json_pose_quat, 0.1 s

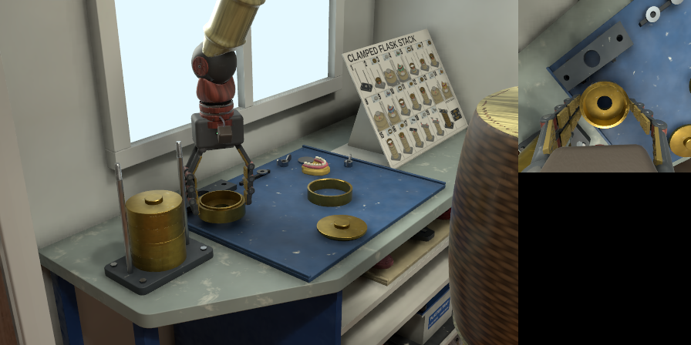R 661 126 52, 1 0 -100, -46 -89 0, 95. Base. Camera -200 819 568, 68 -63 -38, -69 -73 -3
{"arm": {"position": [0.661, 0.126, 0.052], "rotation": [0.001, -0.971, 0.239, -0.003], "gripper": 0.095}, "base": [0.000, 0.000, 0.000]}

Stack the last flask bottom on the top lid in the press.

{"arm": {"position": [0.659, 0.132, 0.106], "rotation": [0.002, -0.970, 0.244, -0.003], "gripper": 0.085}}
